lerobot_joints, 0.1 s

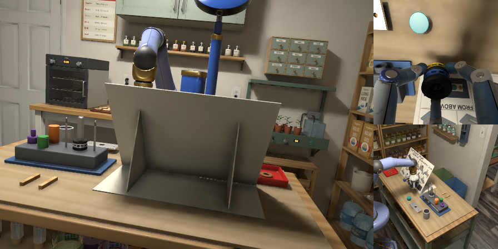R joints 15 21 44 98 -15 67 -52, 475 146 99, 1 0 -100, 10 100 0, 35, tips 0 -24 147, 22 13 146, -23 13 147. Torso joints 499. Base. Camera 1144 658 313, -87 -45 -18, -47 88 11
{"j1.pos": 15.4, "j2.pos": 20.8, "j3.pos": 43.7, "j4.pos": 98.4, "j5.pos": -15.5, "j6.pos": 66.6, "j7.pos": -51.8, "grip.pos": 25, "thumb_x.pos": 0.0, "thumb_y.pos": -23.9, "thumb_z.pos": 146.7, "index_x.pos": 22.4, "index_y.pos": 13.5, "index_z.pos": 146.5, "middle_x.pos": -23.1, "middle_y.pos": 13.5, "middle_z.pos": 146.7, "t1.pos": 498.8, "forward.pos": 0.0, "left.pos": 0.0, "turn_left.pos": 0.0}

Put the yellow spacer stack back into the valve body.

{"j1.pos": 16.6, "j2.pos": 23.7, "j3.pos": 42.1, "j4.pos": 87.1, "j5.pos": -16.6, "j6.pos": 75.6, "j7.pos": -56.5, "grip.pos": 14, "thumb_x.pos": 0.0, "thumb_y.pos": -12.9, "thumb_z.pos": 142.4, "index_x.pos": 9.0, "index_y.pos": 4.7, "index_z.pos": 140.9, "middle_x.pos": -8.0, "middle_y.pos": 4.8, "middle_z.pos": 140.1, "t1.pos": 498.8, "forward.pos": -0.1, "left.pos": 0.0, "turn_left.pos": 0.0}
